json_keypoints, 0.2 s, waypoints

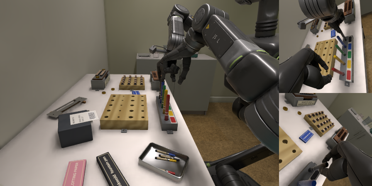R 412 -160 145, 0 0 -100, 27 -96 0, 3, tips 16 34 124, 16 59 126, 6 45 63, -10 43 56, -22 42 51. L 388 81 223, 0 0 -100, -58 81 0, 5, tips 15 -32 124, 15 -61 126, 7 -43 74, -10 -40 66, -22 -39 59. Base. Camera 522 641 402, 1 -92 -39, -100 -1 1
{"right": {"points": [412.1, -159.6, 264.8, 409.0, -148.9, 144.8, 415.1, -170.8, 144.8], "thumb": [15.8, 34.2, 124.3], "index": [15.6, 58.8, 126.2], "middle": [6.4, 45.0, 62.7], "ring": [-10.2, 43.2, 56.0], "little": [-22.0, 42.0, 50.7]}, "left": {"points": [387.3, 80.6, 343.0, 380.2, 90.9, 223.0, 395.1, 70.2, 223.0], "thumb": [14.9, -31.8, 124.2], "index": [15.4, -61.2, 125.6], "middle": [6.7, -43.4, 73.9], "ring": [-9.6, -39.9, 65.8], "little": [-21.6, -39.0, 59.3]}, "base": [0.0, 0.0, 0.000]}

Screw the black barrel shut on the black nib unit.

{"right": {"points": [411.3, -159.0, 264.2, 406.5, -148.3, 144.2, 415.9, -170.4, 144.2], "thumb": [15.9, 33.5, 124.3], "index": [15.7, 59.8, 126.2], "middle": [6.4, 45.0, 62.6], "ring": [-9.8, 42.4, 55.7], "little": [-21.6, 42.0, 50.7]}, "left": {"points": [387.4, 80.3, 342.9, 380.2, 90.7, 222.9, 395.1, 69.8, 222.9], "thumb": [15.2, -32.6, 124.9], "index": [15.1, -61.5, 125.7], "middle": [6.6, -43.5, 73.5], "ring": [-9.7, -40.1, 65.2], "little": [-21.5, -39.1, 59.4]}, "base": [0.2, -0.7, 0.000]}
